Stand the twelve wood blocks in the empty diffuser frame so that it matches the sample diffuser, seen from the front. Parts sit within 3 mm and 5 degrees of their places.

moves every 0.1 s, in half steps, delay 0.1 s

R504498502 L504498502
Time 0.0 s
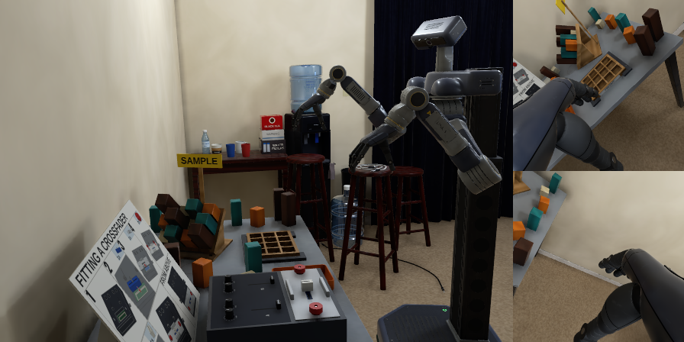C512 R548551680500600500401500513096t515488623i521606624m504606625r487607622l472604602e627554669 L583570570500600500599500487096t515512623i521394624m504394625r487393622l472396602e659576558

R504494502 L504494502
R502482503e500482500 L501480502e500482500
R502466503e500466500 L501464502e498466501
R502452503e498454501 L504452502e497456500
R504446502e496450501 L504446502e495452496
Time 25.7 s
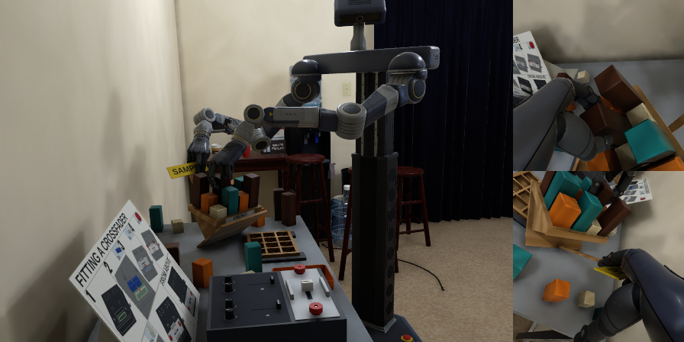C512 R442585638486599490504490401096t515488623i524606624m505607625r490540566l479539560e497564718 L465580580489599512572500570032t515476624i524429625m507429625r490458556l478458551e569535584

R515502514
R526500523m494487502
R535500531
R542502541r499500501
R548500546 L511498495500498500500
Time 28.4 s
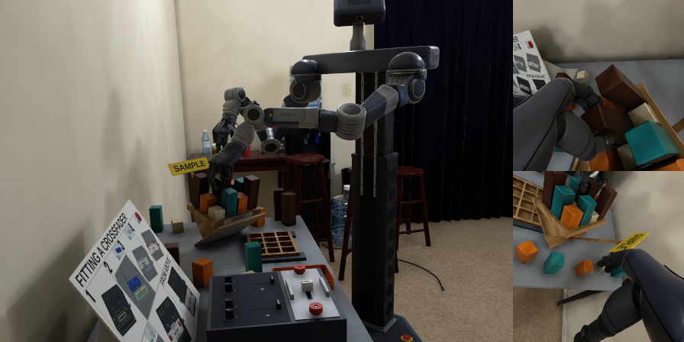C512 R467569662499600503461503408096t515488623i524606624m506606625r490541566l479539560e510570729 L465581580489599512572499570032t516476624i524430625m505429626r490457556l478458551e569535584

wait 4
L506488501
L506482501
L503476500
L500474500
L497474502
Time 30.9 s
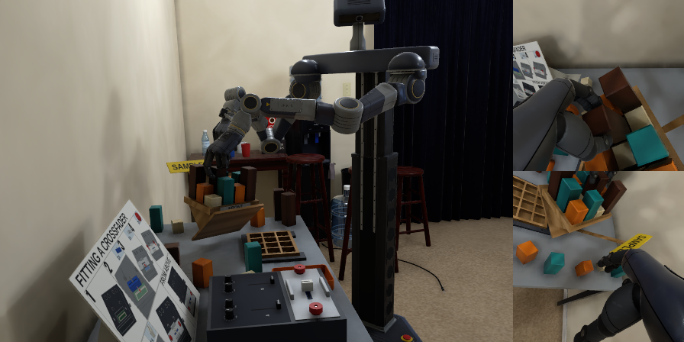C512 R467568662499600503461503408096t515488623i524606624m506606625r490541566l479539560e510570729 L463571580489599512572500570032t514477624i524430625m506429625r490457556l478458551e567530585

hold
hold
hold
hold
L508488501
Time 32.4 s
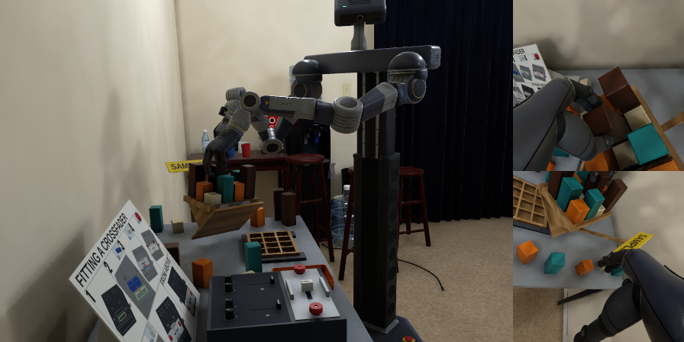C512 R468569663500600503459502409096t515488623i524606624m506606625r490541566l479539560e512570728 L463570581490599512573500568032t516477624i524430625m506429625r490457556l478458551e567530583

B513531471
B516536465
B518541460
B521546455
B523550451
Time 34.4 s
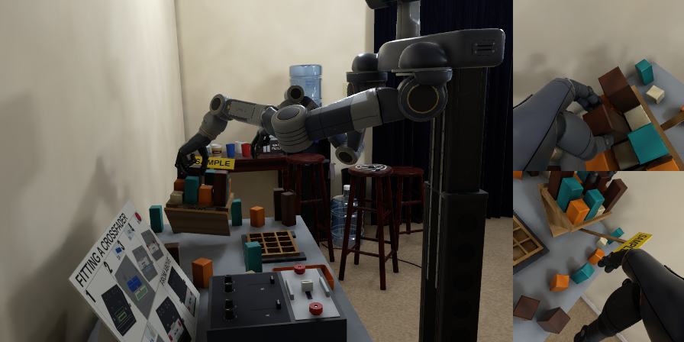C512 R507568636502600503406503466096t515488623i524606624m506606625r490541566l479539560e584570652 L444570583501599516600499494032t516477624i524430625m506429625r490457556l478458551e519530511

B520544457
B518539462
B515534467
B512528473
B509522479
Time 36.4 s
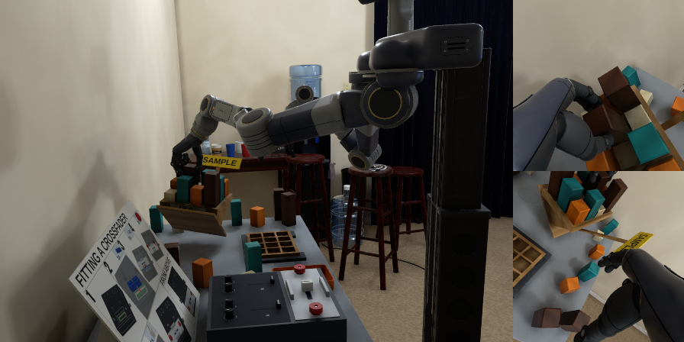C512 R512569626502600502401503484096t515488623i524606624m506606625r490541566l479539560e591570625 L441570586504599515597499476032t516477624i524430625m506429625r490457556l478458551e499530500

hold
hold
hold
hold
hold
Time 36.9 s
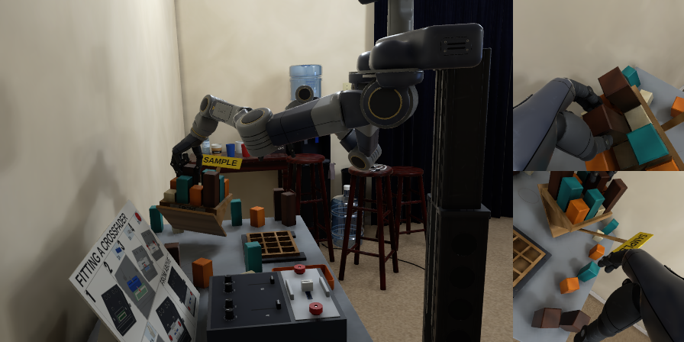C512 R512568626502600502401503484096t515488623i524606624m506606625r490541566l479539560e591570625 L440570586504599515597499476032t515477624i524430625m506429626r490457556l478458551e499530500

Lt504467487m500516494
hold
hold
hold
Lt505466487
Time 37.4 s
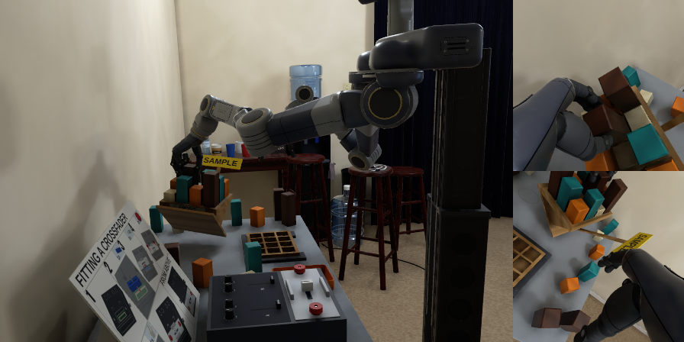C512 R512568626502600502401503484096t515488623i524606624m506606625r490541566l479539560e591570625 L440570586504599515597499476032t515477624i524430625m506429626r490457556l478458551e499530500

hold
hold
hold
hold
hold
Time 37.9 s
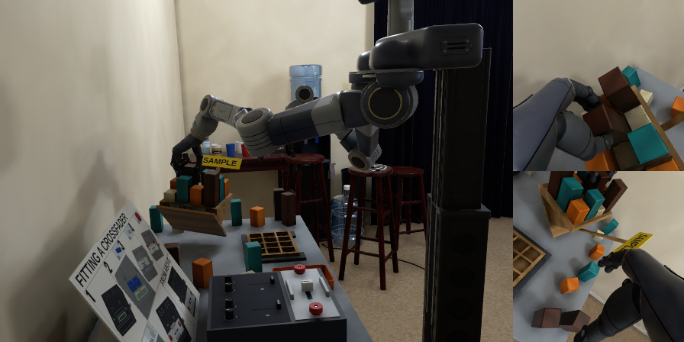C512 R512568626502600502401503484096t515488623i524606624m506606625r490541566l479539560e591570625 L440570586504599515597499476032t515477624i524430625m506429626r490457556l478458551e499530500

hold
hold
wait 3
L515494504500502500500
L525498511500506500500
L531502515500506497500
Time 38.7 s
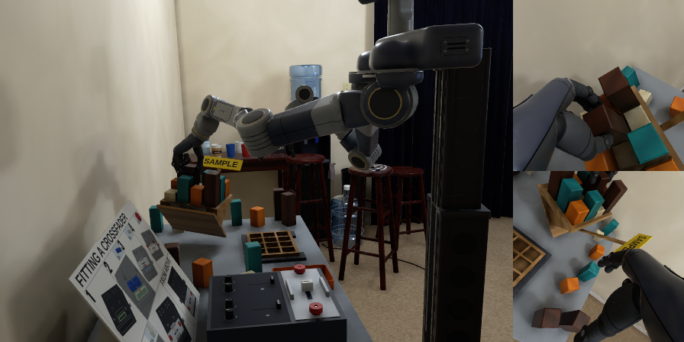C512 R512568626502600502401503484096t515488623i524606624m506606625r490541566l479539560e591570625 L442571587504599515597500475032t515477624i524430625m506429625r490457556l478458551e499530500

L528502514500506497500
L519504509
L507508500500502500500
L490510493498502501500
L477510492494502502500
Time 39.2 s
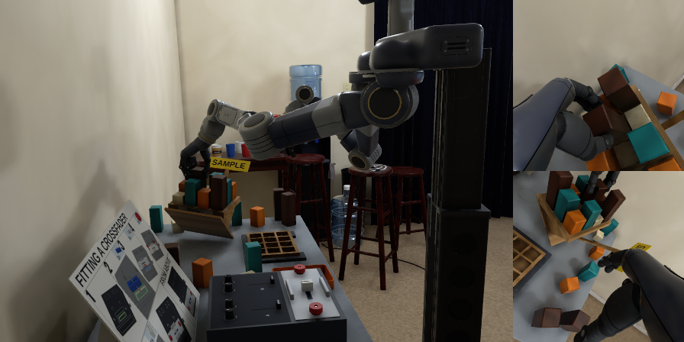C512 R512569626502600502401503484096t515488623i524606624m506606625r490541566l479539560e591570625 L446575590505599515596499471032t516477624i524430625m506429626r490457556l478458551e500533501

L472510496494504502500
L475510493497504502500
L478510474506502498500
L483510453520500493500t502466487i497518495m500517493
L481518437529500492500
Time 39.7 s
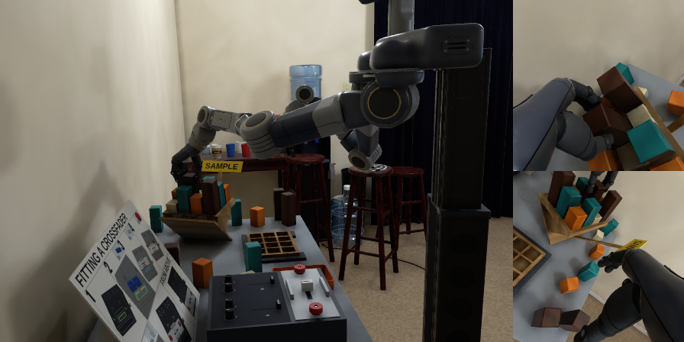C512 R513568626502600502401502484096t515488623i524606624m506606625r490541566l479539560e591570625 L439579587506599515595499468032t516476624i524429626m506429626r490457556l478458551e501532503

L482522434530500491500e493554411
L484526437530500491500e501552420
L487528445532500489500e511552430
L488530449530500491500e519552444
L490532453529500492500e522546455
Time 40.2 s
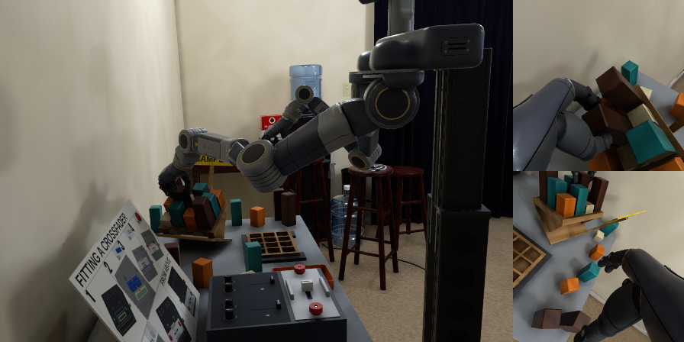C512 R512568626502600502401503484096t515488623i524606624m506606625r490541566l479539560e591570625 L433586571515589542595499468032t515475624i522429626m507428626r490457556l478458551e499547481

L492532454527500493500e521540465
L490528458526500491500e521534475
L490528463523500494500e518528484
L492524469519498496500e517524490
L496520474515498497500e515518497
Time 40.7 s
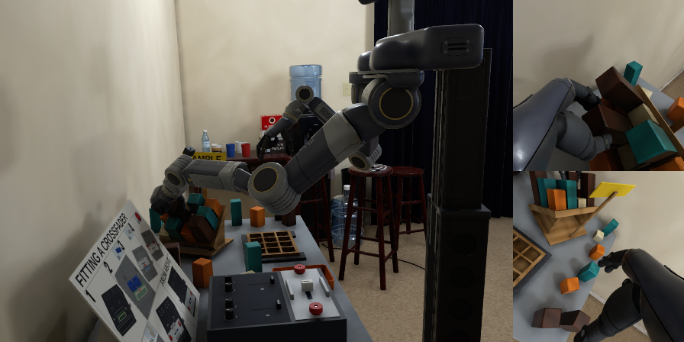C512 R512568626502600502401503484096t515488623i524606624m506606625r490541566l479539560e591570625 L431595562521576561595499468032t514475624i522429626m507428626r490457556l478458551e505558472

L498514480513500498500e510512500
L499510486512500499500e504506502
L499506488509500499500
L499506488
L500508490
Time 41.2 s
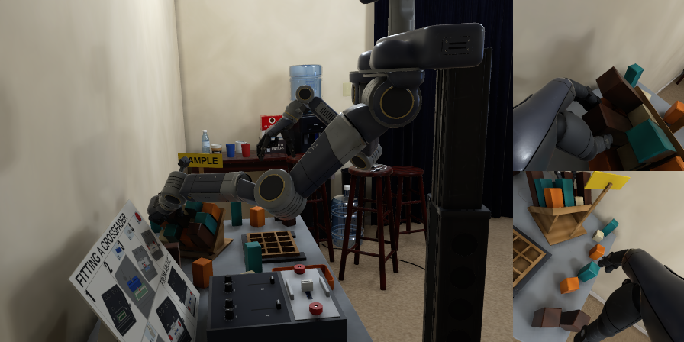C512 R513568626502600502401502484096t515488623i524606624m506606625r490541566l479539560e591570624 L429598559523568569595501468032t515476624i522429626m507429625r490457556l478458551e508561471

L501508492500500500500
hold
hold
hold
hold
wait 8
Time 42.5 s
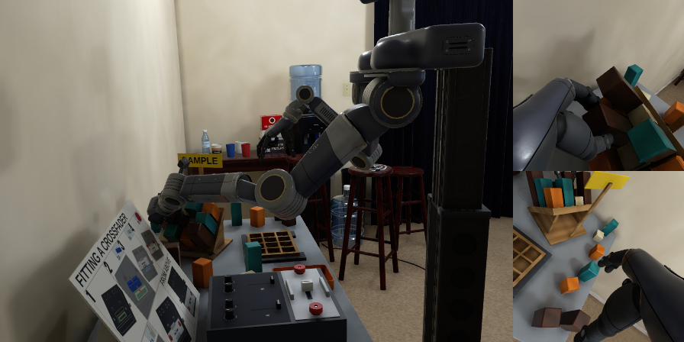C512 R513568626502600502401503484096t515488623i524606624m506606625r490541566l479539560e591570624 L429598558523568570595501468032t516476624i524429626m507429625r490457556l478458551e508561471

hold
hold
hold
hold
hold
hold
hold
Lt501466487i500518495m498517494
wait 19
Lt500466487
hold
hold
hold
hold
hold
hold
hold
hold
hold
hold
hold
hold
Lt499467487
hold
hold
hold
hold
hold
hold
hold
hold
hold
hold
hold
hold
hold
hold
hold
hold
hold
L503504493t498471490i498515496m500514495
L504504495t499488497i499506499m500506498
L505502496t500501500i500499500m499500500
L505500496t500502500i500498500m499498500
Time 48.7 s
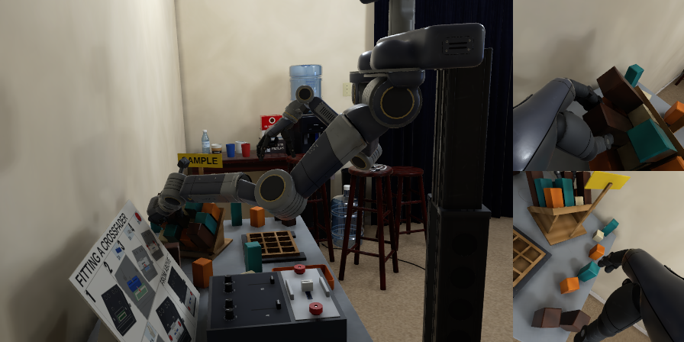C512 R512568626502600502401503484096t515488623i524606624m506606625r490541566l479539560e591570625 L429598558523568570595501468033t516476624i525428626m507428625r490457556l478458551e508561471

Lt500503500i500497500m500497500
L505496496t500503500i500497500m500497500
L501486487t500510500i500491500m500491500r500501504l500501501
L496474474t499510500l501502505
L489460461t499507500i499495499r500502507l500501504
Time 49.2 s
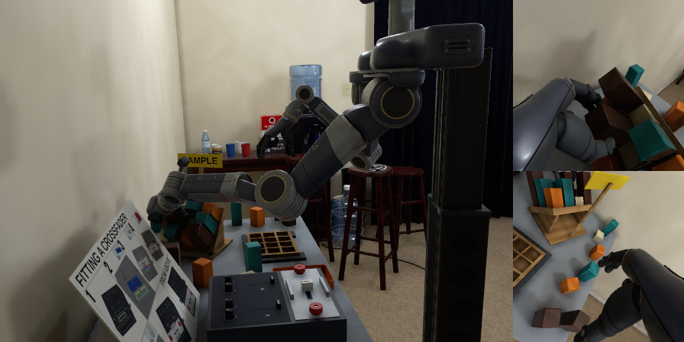C512 R512568626502600502401503484096t515488623i524606624m506606625r490541566l479539560e591570624 L429597556523568569595501468049t516484624i525420626m506420626r490458558l478459552e508561470

L487454455496500501500m500499499l500501503
L494456465488500504500r500499503l500500502
L500464480482500506500r500500502
L504468492477500506500r500500502l501500502
L507470500474500509500
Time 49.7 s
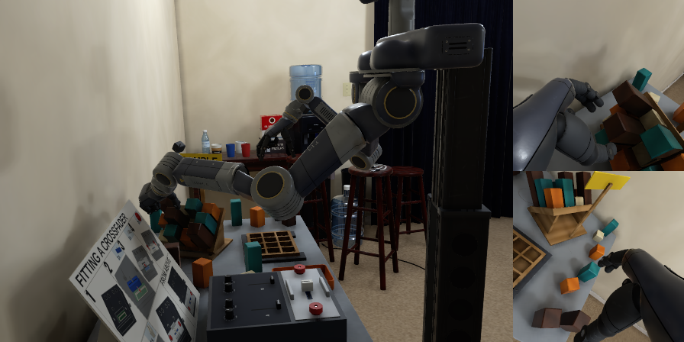C512 R512568626502600502401503484096t515488623i524606624m506606625r490541566l479539560e591570624 L427586548520576562595500469057t515489624i524417625m506418625r490459564l478460557e506558464

L508472501473500510500r500501501l500500502
L509474499471500508500r500501501
L509474499473500507500e477462502
L507474500474500509500l501501501
L506480498479500508500
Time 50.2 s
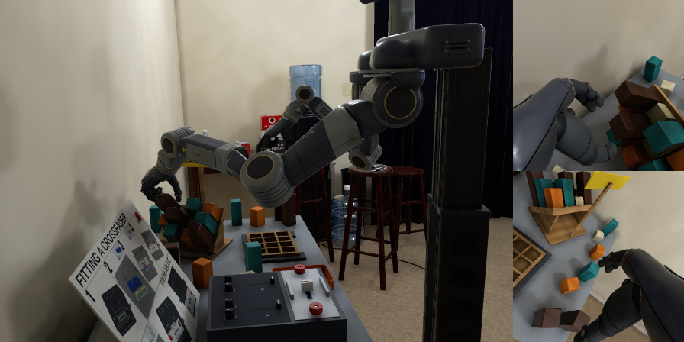C512 R512568626502600502401503484096t515488623i524606624m506606625r490541566l479539560e591570624 L428580548514590541595500469057t515489624i524417625m506418625r490460566l478460559e501550463

L506484501486500505500
L503492498492500503500
hold
hold
hold
hold
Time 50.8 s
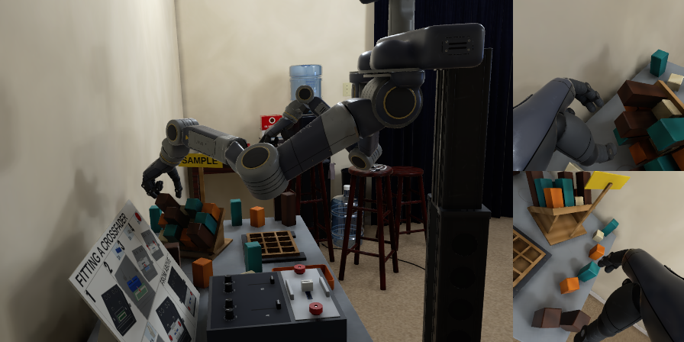C512 R512568626502600502401503484096t515488623i524606624m506606625r490541566l479539560e591570625 L429578547510594532595500469057t515489624i524417625m506418625r490460566l479461560e499546464

hold
L501500502
hold
hold
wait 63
R495508466500498503500t500510502i500490502m500495500 L509484479496500501500t500499500i500501500
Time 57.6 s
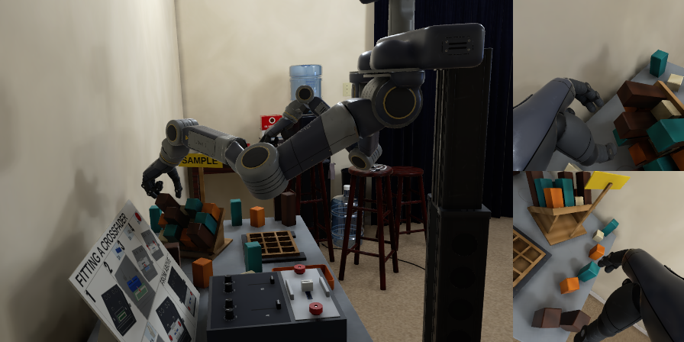C512 R512568626502600502401503484096t515488623i524606624m506606625r490541566l479539560e591570624 L428578548510594532595500469057t515489624i524417625m506418625r490460566l479461560e499546464

R489516434499494506500t500517502i500483502m500488500 L516466457490500503500t500494500i500503500m500502500r500500499l500500499
R486522409501492504500t500515501i500485501m500488500 L520452439486500505500t500498500i500502500r500499500l500499500
R482526397501492502500t500511500i500489500m500488500 L523448429484500505500t500495500i500503500m500503500r500499499l500500499
R479528392500490500500t500510500i500490500m500488500e479522471 L522444425484502505500t500501500i500500501m500501500r500500501l500500501e499474451
R480528394498490501500t500506500i500496500m500488500e478518474 L522444428484502505500e500470453
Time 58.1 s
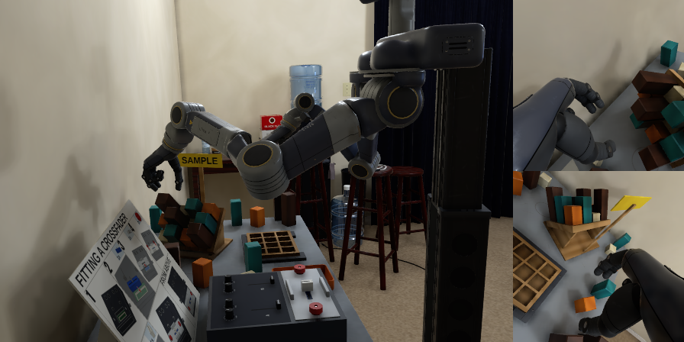C512 R508574605500600502402500479067t515507625i524586626m506590625r490541566l479539560e589576617 L433568534507597521595500469049t515485624i524420625m506420625r490459566l479461559e499544456

R481528395498492501500t500505500i500496500m500495500 L523444429484500505500i500499500e501470457
R481528395500492500500t500499500i500499500m501500500 L526444430482500506500e502470459
R481528395500490500500t500506499i500496499m500498499r500500499l500500499 L524442428482500506500e503468460
R481530395498490501500t500502500i500499500m500498500r500499500l501500500 L524446431484500505500e506468461
R479530396498492501500t500505500i500497500m500496500r500500499l500500499 L519456444487500502500l500500499
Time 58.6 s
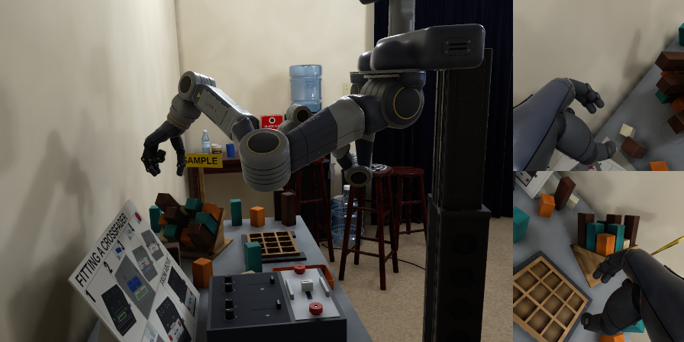C512 R502582577500600502405500470052t515514624i524580625m506581625r490540566l479539559e582580610 L438553514501600506595501469052t515487624i524419625m506420625r490460567l479461560e500536443

R479528396500492500500t500499500i500501500m500499500r500500501l500500501 L513468461490502503500
R479528396500490500500t500498500r500500501 L508482480
R481530398498490501500m500501500r500500501 L504494495497500500500
R479530396498492501500e441494486
R479528396498492501500r500500499l500500499e432488485
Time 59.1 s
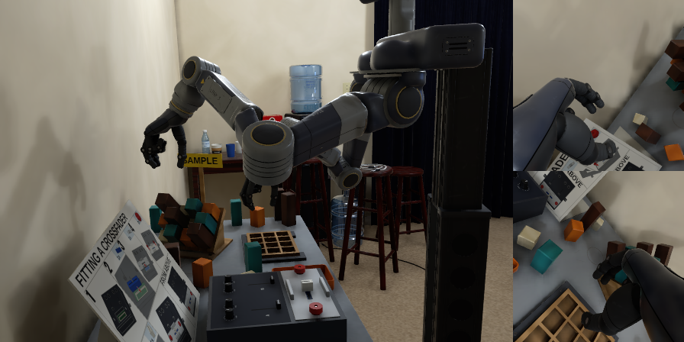C512 R497591548500600501407501462052t515514624i524580625m506580625r490540567l478539560e569581605 L440548507500600499595500469052t515487624i524419625m506420625r490460567l479461559e501532438

R481528398498490501500e432486478
R481528398498490501500e433486469
R479530399498492501500e434484464
R480536401498492501500e440484457
R480548408498492501500e452486458
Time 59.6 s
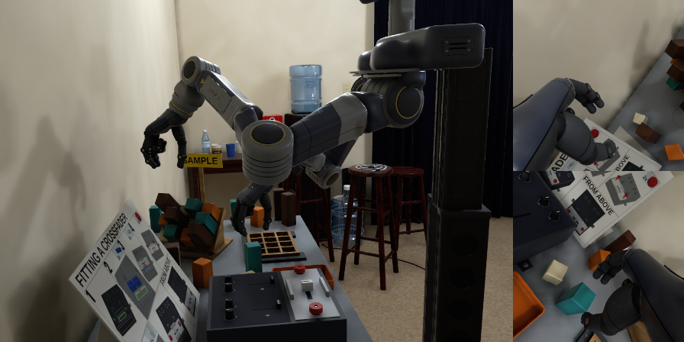C512 R491599520500600501411501454052t515513625i524580625m506580625r490540566l478539559e550577597 L440548507500600499595500469052t515487624i524419625m506420625r490460567l479461559e501532438

R483558418498494501500e465490459 L503498500
R487560445498496501500
R494554472
R498532494
R501510502
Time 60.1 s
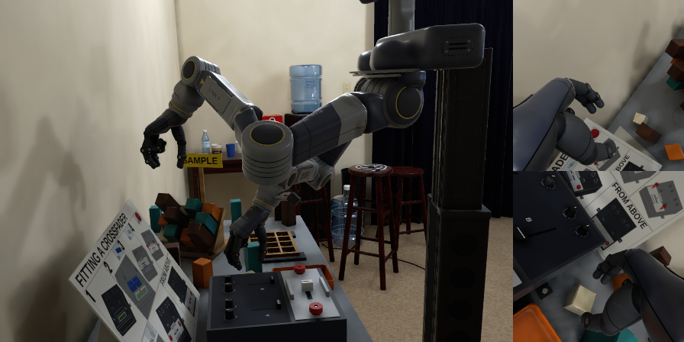C512 R487614504500600501413501450052t515513625i524580625m506580625r490540566l478539559e542576588 L440548506500600499595500469052t515487624i524419625m506420625r490460567l479461559e501532438

R501500504498500501500
hold
R501498502
hold
R500498503
R499498506 L502498503
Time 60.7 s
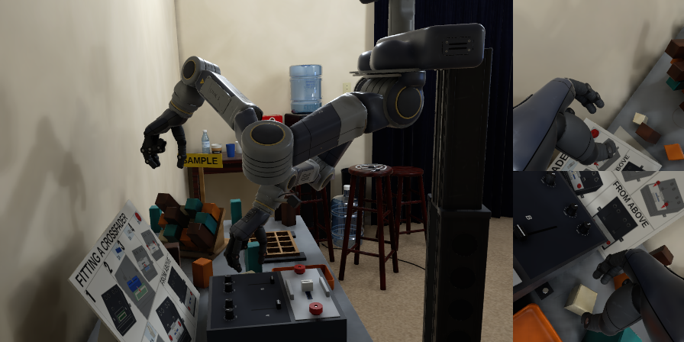C512 R487614504500600501413500450052t515513625i524580625m506580625r490540566l478539559e543576588 L440548506500600499595500469052t515487624i524419625m506420625r490460567l479461559e501532438

R501498504
hold
hold
R504520499499496498500
R507540500499494498500t500504500i500496500m500496500
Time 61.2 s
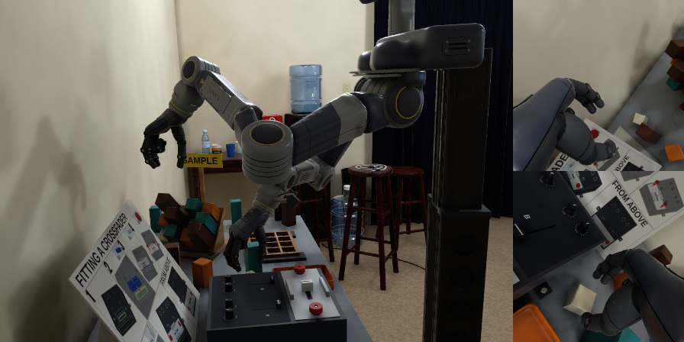C512 R487615504500600500413500450052t515513625i524580625m506580625r490540566l478539559e543576588 L440548507500600499595500469052t515487624i524419625m506420625r490460567l479461559e501532438

R506544501498496501500t500512500i500488500m500488500
R503536500t500512500i500488500m500488500
R501522502t500508500m500493500
Rt501509498i499497499m500497499r500500499
Rt502523493i499492497m500492496r500500497l501501498
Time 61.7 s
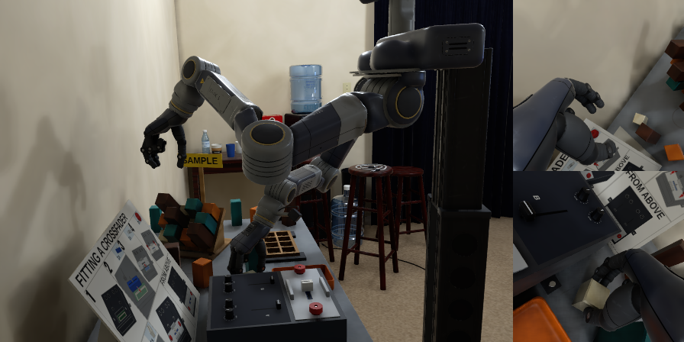C512 R487624504500600500415500448035t515521625i524570626m506571626r490540566l478539559e547578588 L440547507500600499595500469052t515487624i524419625m506420625r490460567l479461559e501532438

Rt504534488i498485496m499486494
Ri498484496m499485494r500500497l501501497
R501492502t503533488i498481495m499482494r500500497
R501466502r500500497l500500498e484490505
R501434502r500500497l500500498e472482506
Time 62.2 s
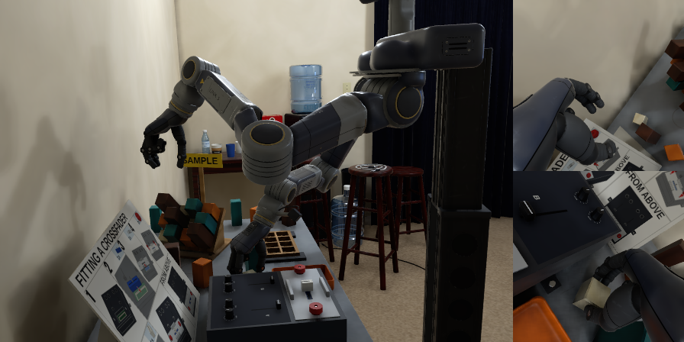C512 R488623504500600500415500448032t515524624i523571625m506571625r490540561l479540556e547578588 L440548507500600499595500469052t515487624i524419625m506420625r490460567l479461559e501532438

R504410502
R504398505t503532489i498483496m500484494r500501497l500501498
R506400523502504499500t502531489l500501498
R511414546502508499500t502530490i498484496m500485495l500501498
R520446575500514500500t502529491i499485496r500501499l500501498e520504538
